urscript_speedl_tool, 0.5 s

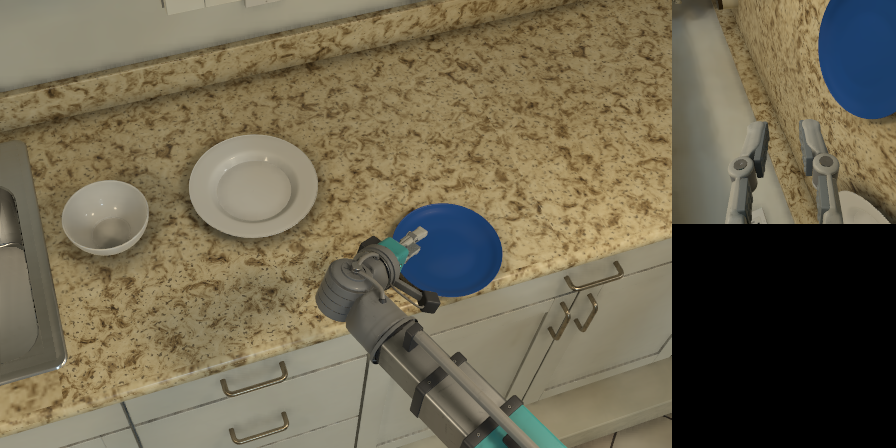R 164 1140 750, 59 41 69, -26 91 -31, 20. Camera 1334, 3 82 56, 100 -3 0

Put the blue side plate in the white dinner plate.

speedl(in_tool([0.000, 0.091, 0.040, 0.00, 0.00, 0.00]), a=5)
rq_move(181)
